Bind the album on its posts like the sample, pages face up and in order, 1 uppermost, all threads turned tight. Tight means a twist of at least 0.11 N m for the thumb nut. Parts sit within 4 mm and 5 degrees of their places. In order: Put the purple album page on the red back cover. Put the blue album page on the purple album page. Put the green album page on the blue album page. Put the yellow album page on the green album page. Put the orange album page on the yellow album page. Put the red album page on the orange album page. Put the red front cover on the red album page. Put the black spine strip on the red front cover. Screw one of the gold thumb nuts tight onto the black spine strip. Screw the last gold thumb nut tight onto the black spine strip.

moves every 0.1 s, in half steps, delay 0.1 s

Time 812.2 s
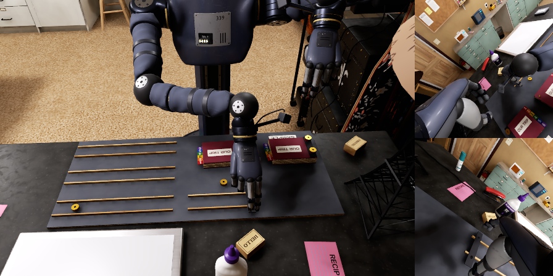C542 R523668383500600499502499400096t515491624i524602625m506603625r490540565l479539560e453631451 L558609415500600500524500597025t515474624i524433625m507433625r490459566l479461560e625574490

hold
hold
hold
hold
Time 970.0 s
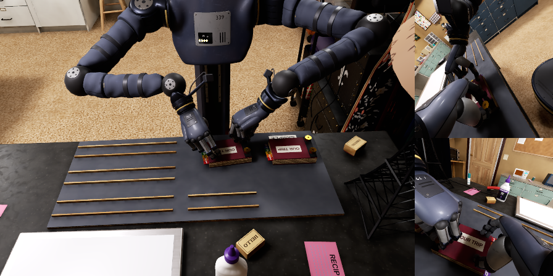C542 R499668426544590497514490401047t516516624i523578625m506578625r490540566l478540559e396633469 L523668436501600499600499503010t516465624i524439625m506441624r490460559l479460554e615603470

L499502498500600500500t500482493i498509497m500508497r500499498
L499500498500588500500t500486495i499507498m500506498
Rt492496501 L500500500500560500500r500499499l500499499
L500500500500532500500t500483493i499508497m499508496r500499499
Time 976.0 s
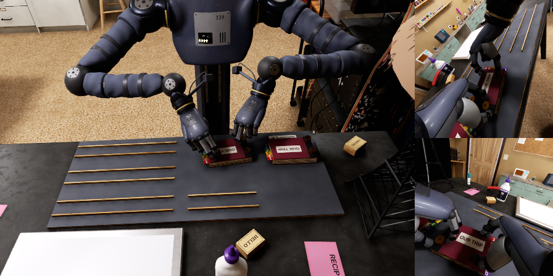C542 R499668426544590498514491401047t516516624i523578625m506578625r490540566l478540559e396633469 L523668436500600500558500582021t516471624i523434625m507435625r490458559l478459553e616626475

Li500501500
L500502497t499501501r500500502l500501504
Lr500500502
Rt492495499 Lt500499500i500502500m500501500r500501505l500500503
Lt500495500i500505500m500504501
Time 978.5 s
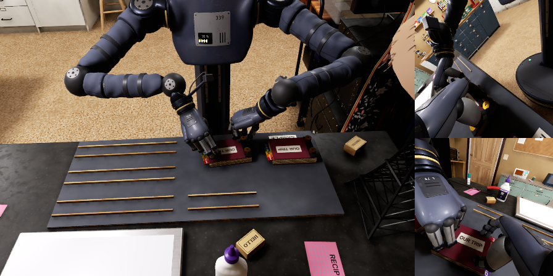C542 R499668426544590498514491401047t516516624i523578625m506578625r490540566l478540559e396633469 L523668435499600500596500471011t517466624i523438626m506442624r490458556l478458551e610625469

L501502502500498497500t500494498i500505498m500501499
Rt492496500 L501502502500494497500t500501500i499500500m500499500r500501500
L501500502499464498500t500502500i499498500m500498500
L503500500499424498500t500503500i499496500m500497500
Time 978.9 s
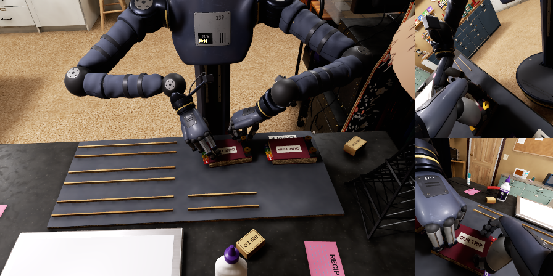C542 R499668426544590498514491401048t516515624i523578625m506578625r490540566l478540559e396633469 L523668436500600500596500473012t517467624i523437626m506442624r490457556l478458551e611625469

Rt492497500 L503500500500408500500t500504500i500495500m500496500e541486536
Rt492497501 L500500500501410502500i500497500e527502529
L497500500500412500500m500498500e507542523
L497502500500406500500e486572517
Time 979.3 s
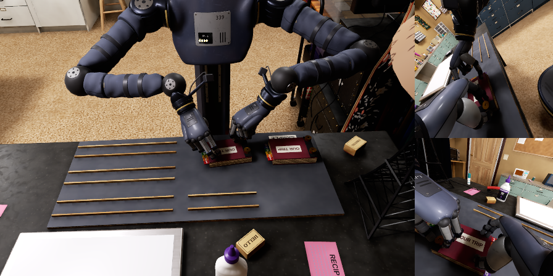C542 R499668426544590497514491401047t516516624i523578625m506578625r490540566l478540559e396633469 L523668436501600500591499541022t516471624i522432626m506437624r490458556l478458551e618627477

L500502497498410501500r500500501l500500501
L502502496498436501500i501501500m500499500r500502503l500501501
L499502496500464500500t499500500r500501506l501502505
Li501502499r500501504l500501503
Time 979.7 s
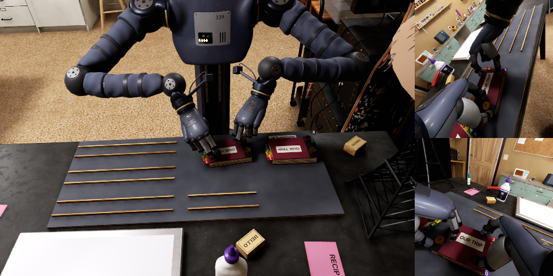C542 R499668426544590497514491401046t516517625i523578625m506578625r490540566l478540559e396633469 L523668436500600500556500583022t516472624i523433626m506436624r490459558l478459552e613635477

Rt492496500 Lm500499500r500500503
Lm500499501r500500502l501502503
Ll501502503
Rt492495500 Lt499496500i500504500m500504500r500500504l501501504
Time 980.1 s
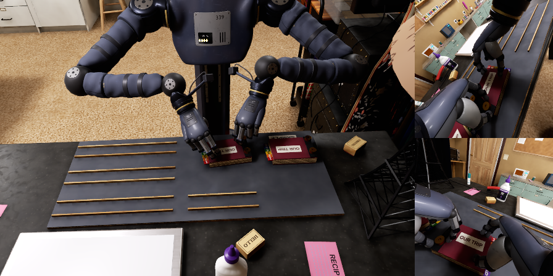C542 R499668426544590498514491401046t516517625i523578625m506578625r490540566l478540559e396633469 L523668436500600500553500585022t516472624i524435625m506434625r490460562l479461556e613636476

L500502500m500505500
Lt500496500i500504500m500505500
Lt500496500i500504500m500504500
Lt501490497i499504499m500504498
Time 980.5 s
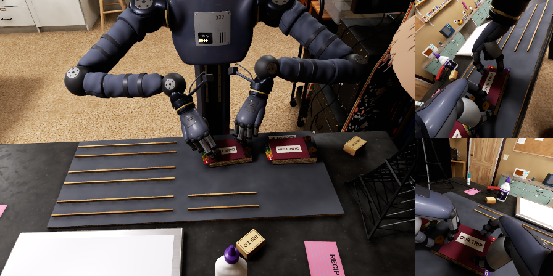C542 R499668426544590498514491401047t516516625i523578625m506578625r490540566l478540559e396633469 L523668436500600500553500585015t515469624i524438625m506439625r490460566l479461559e613636476

Rt492495499 L499502498500506500500t503474489i498512495m499511494r500500497l500499498
L499502498500520500500t506463481i497517492m499517490l501500497
L500502497500544500500t506466483m499516492r500500497l501500497
L500502497500566500500t506464481i497520492m499517491r500500497l501500497
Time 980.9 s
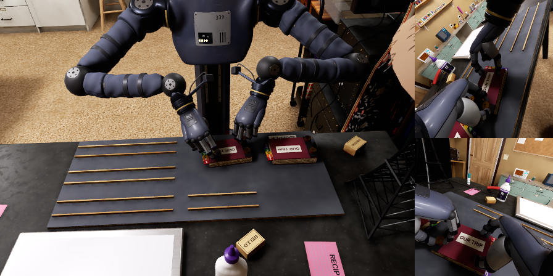C542 R500668426544590498514491401047t515516624i523578625m506578625r490540566l478540559e396633469 L523668436501600500567500574010t515465623i523439625m507441624r490460563l479461557e615634478

L499502498500574500500r500500497
L499502498500576500500t505465482i497519492l500500498
L500502500503576500500t505467483i496518493m497515493r500500497l500500498
L500502500503570500500t505470485i496516493m497514493l500500498
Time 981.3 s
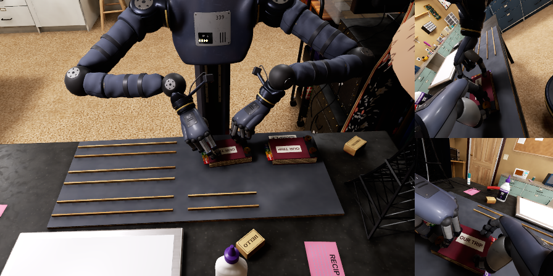C542 R500668426544590498514491401047t516516624i523578625m506578625r490540566l478540559e396633469 L523668436501600500596499527010t515465623i524439625m507441624r490460560l479461554e616630477

Rt492497501 L500502500500552500500t504472487i497515494m498512494r500499497l500499498
L499500498498530501500t503474488m501510495
L499500498500514500500l500499499
Lt500474488r499499499l500499499
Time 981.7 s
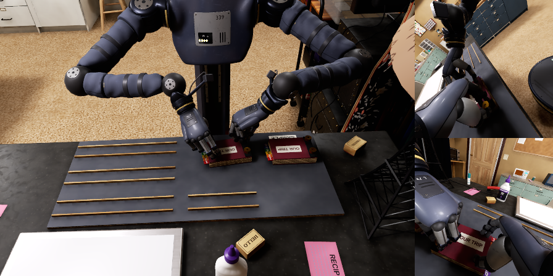C542 R499668426544590498514491401047t516516625i523578625m506578625r490540566l478540559e396633469 L523668436500600500600500500009t518464623i524439625m506442624r490459557l479460552e614630474

hold
Lr500499499l500499499
Lt499483493i498510496m500507497
L500500500500496500500t500496499i500502500m500502500l500500501
L500500500500486500500t500501500i500499500m500499500r500501501l500501501
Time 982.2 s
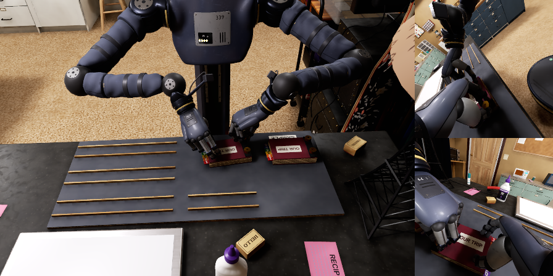C542 R499668426544590498514491401047t516516625i523578625m506578625r490540566l478540559e396633469 L523668436500600500600500501010t518465623i524439625m506442624r490458556l478459551e614630474

L500500500500458500500t500502500i500498500m500498500
L500500500500432500500t500503500i500497500m500497500
L500500500500422500500i500497500m500497500
L499500498500420500500m500498499
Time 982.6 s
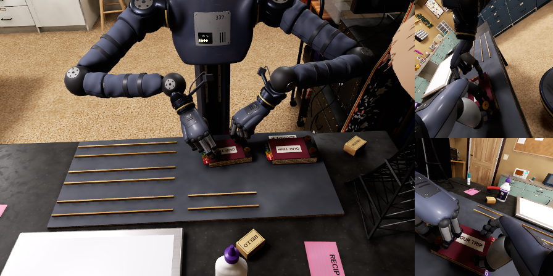C542 R499668426544590498514491401047t516516625i523578625m506578625r490540566l478540559e396633469 L523668436501600500591500542017t518469624i524435625m506438625r490459557l478460552e617630478

L500502497500422500500i500501500
Rt493496499 L499502498500428500500
L499502498500446500500t499502500i500501500m500499501r500500502l500500502
L499502496500468500500t498503500i500499500m500498501r500501506l501501503
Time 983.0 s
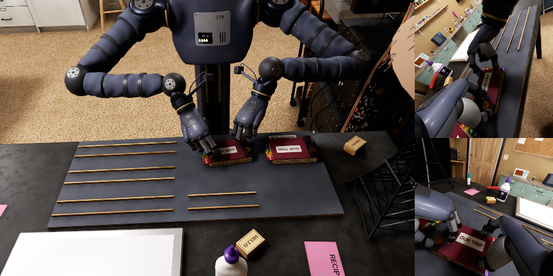C542 R499668426544590498514491401047t516516624i523578625m506578625r490540566l478540559e396633469 L523668436500600500561500579018t518469624i524436625m506437624r490459557l478460552e615633477

L500502497t498503501
L499502498500498500500m500498501r500500503l501502503
Lr500500502l501501503
Lt499500500r500500502l500500502
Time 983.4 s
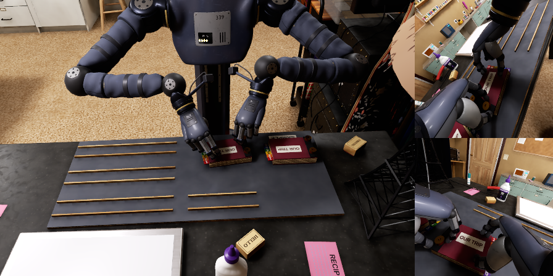C542 R499668426544590498514491401047t516516624i523578625m506578625r490540566l478540559e396633469 L523668436500600500553500585023t516472624i524435625m506435625r490460563l479462556e613635476

Ll500500502
Rt492496501 Lt499494500i500505500m500505500r500500502l500499503
Lt500495500
Lt500495500i500505500m500505500
Rt492496500 Li499501500m500501500
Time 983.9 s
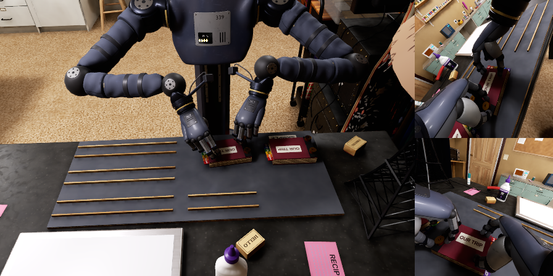C542 R499668426544590497514491401047t516516624i523578625m506578625r490540566l478540559e396633469 L523668436500600500553500585016t515469625i524438625m506438625r490460565l479461560e613635476

Lt502485495i498507497m500505497r500500498l500500498
L500502497500506500500t503474489i498512495m500510494r500500497
L500502497500518500500t504472488i498514495m500511494l501500497
L500502497500542500500t506470486i497515494m499512494r500500497l501500497
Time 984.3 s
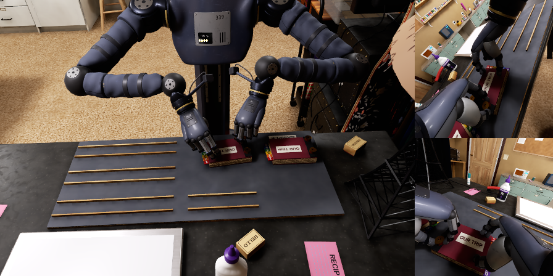C542 R499668426544590498514491401047t516516624i523578625m506578625r490540566l478540559e396633469 L523668436501600500558500581010t514465623i524440625m506441624r490460563l479461558e614634477

L500500497501562502500t506466483i496518493m499514493r500500497
L500500497501568502500t504471487i497515494m499512495l500500498
L499500498500568500500t502475489i498515494m500509496r500500497l500500498
L499500498500570500500t500476490i498514495m500508497l500500498
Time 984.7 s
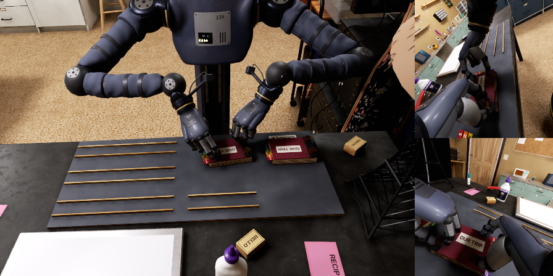C542 R499668426544590498514491401047t515516624i523578625m506578625r490540566l478540559e396633469 L523668436501600500590500544008t518464623i524439625m505442623r491460560l479460555e617630478

L499500498500564500500t499478491m500507497r500499497l500499498
L499500498500548500500t499479491i497512495l500499498
L499500498500530500500t498481492i497512496m500506497l500499498
L499500498500514500500t498479491i497513495m500507497r499499499
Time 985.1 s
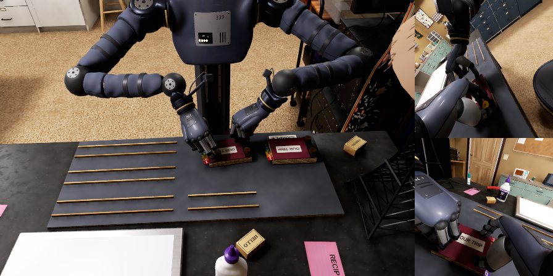C542 R499668426544590498514491401047t516516624i523578625m506578625r490540566l478540559e396633469 L523668436500600499600500509009t517465623i524439625m505442624r491459557l479459552e615629475

Lt498475489i498515494m500508496l500499499
Lt499471487i498517493m500510495r499499499l500499499
Lt499470486i497518493m500511495r500499499
Lt499480492i498511496m500507497
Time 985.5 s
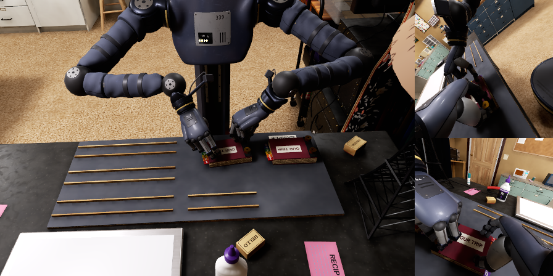C542 R499668426544590498514491401047t515516624i523578625m506578625r490540566l478540559e396633469 L523668436500600499600500508008t517464623i524440625m505443624r490458556l478458551e615629475

Lt500495498i499502499m500502499r500500501
L499500498500486500500t500501500i500499500m500499500l500501501
Rt493497500 L499500498502450499500t500502500i500497500m500497500
L500500500502418499500t500503500i500496500m500496500e508532525
L500500500500404500500m500497500e486574527
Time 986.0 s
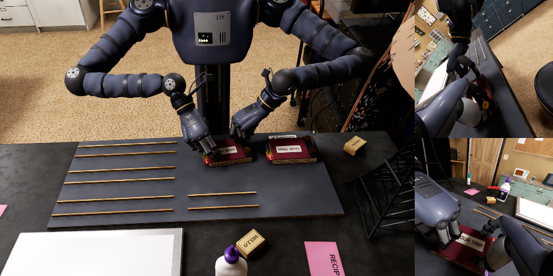C542 R499668426544590498514491401047t516516624i523578625m506578625r490540566l478540559e396633469 L523668436501600500595499532014t517468624i524437625m505440624r490458557l478459552e616632478

L500502497498398501500m500498500e469574513
L499502496498422501500i500501500
Rt493496500 L500502497500454500500t500501500i500501500r500501501
L500502497502480499500t499502500i499500500m501498500r500500502l500500502
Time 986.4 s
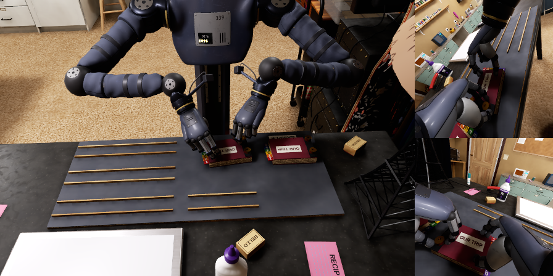C542 R499668426544590498514491401047t516516624i523578625m506578625r490540566l478540559e396633469 L523668436500600500561500580018t517469624i524435625m505438624r490458557l478459552e612642479

Lm501498501r500500502
L500502497t498502501m501498501r500501506l501501505
L500502497500500500500m501498501r500501505l501501503
Li501499500r500500504l500500503
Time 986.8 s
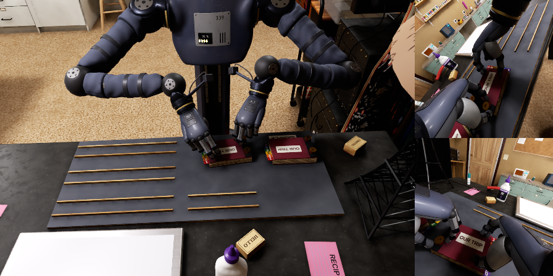C542 R499668426544590498514491401047t516516624i523578625m506578625r490540566l478540559e396633469 L523668436500600500553500585021t516471624i523435625m506435625r490459560l478460554e611643478

Lt500497500i501502500m500503500r500500503l501501503
L500502500t500494500i500503500m500505500
Li500504500l501501502
Lt499500500i500504500m500505500
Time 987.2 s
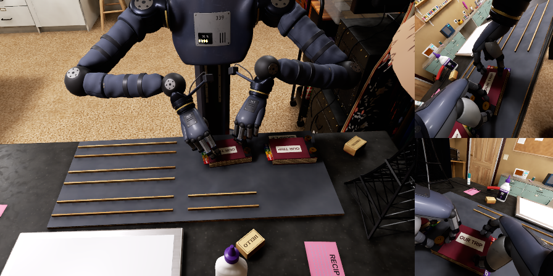C542 R499668426544590498514491401047t516516624i523578625m506578625r490540566l478540559e396633469 L523668436500600500553500585018t515470625i524436625m506437625r490460565l479461559e611643479

Lt500501499i500504500m501500500
L500504497500506500500t501493498i499501500m500502499
Rt492496500 L500504497500514500500t503476492i498509497m499509496r500500498l500499498
L502502499502534499500t505463483i497516493m499516492r500500497l500500497
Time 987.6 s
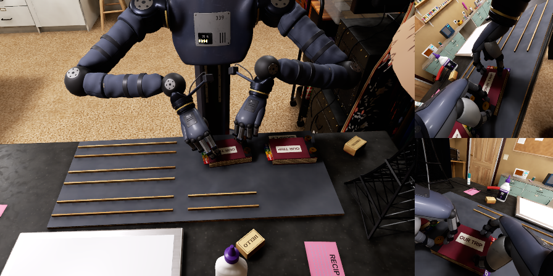C542 R499668426544590498514491401047t516516624i523578625m506578625r490540566l478540559e396633469 L523668436500600500556500583014t514468624i524439625m506440625r490460566l479461559e611642479

L500502497502556499500t507458478i497520491m499519490
L499502496500566500500t505463481i497519492m499517491r500500497l501500497
L499500498501568502500t502470486i497516494m499513494r500500497
L499502498501570502500t499477491i498512496m500508497l501499498
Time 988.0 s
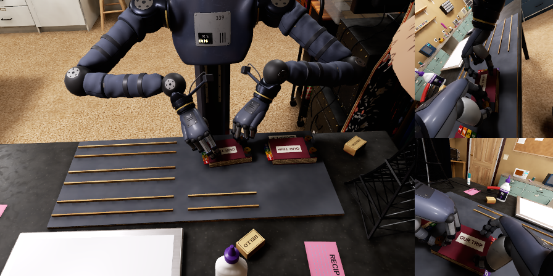C542 R499668426543590498514491401047t515516624i523578625m506578625r490540566l478540559e396633469 L523668436501600500585499553008t518464624i524439625m504444624r490460562l479461556e615638479

L499502498498568501500t497481493i499511496m502505498r500500497l500499498
L499502498500554500500t495480492l500500498
L499502498500536500500r500499497l500500498
L498502501500520500500l500499498
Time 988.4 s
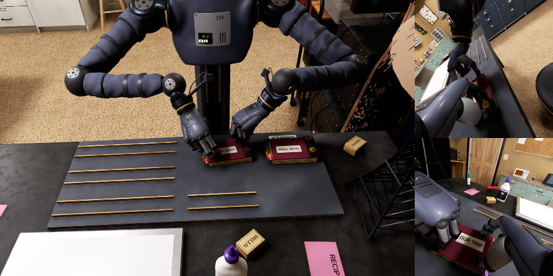C542 R499668426544590498514491401047t516516624i523578625m506578625r490540566l478540559e396633469 L523668436500600499599500515009t519465624i524439625m506443624r490460559l479460553e613636477

hold
Lt494479492r500499498
Li497512496m500507497l500499499
Lt495482493i498510496m500506497
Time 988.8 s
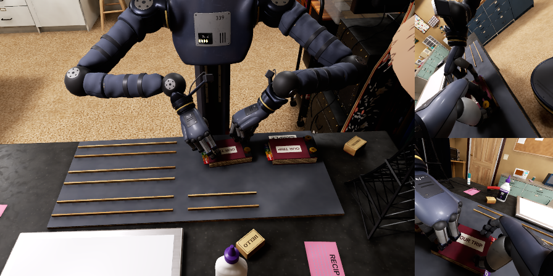C542 R499668426544590498514491401047t516516624i523578625m506578625r490540566l478540559e396633469 L523668436500600499600500507010t518465624i524439625m506442624r490459557l479459551e613636476

L498502501502498499500t499493498i499504499m500502499r500500501
L500502500502492499500t501500500i501499500m500499500l500501501
L498502501502458499500t501502500i500498500m500498500e509512516
L498500501500420500500t500503500i500497500m500497500e502546533
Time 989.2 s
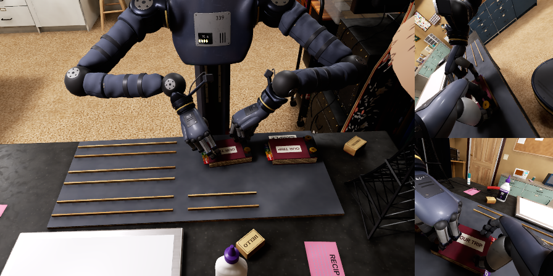C542 R499668426544590498514491401047t516516624i523578625m506578625r490540566l478540559e396633469 L523668436501600500598499521013t518467625i524437625m506441625r490459557l478459552e613637477

Rt493497500 L500500500500400500500t500503500i500496500m500496500e489558530
L500500500500396500500t500503500i500497500m500496500
L500500497498416501500i500499500m500497500
L500502497498448501500m500499500
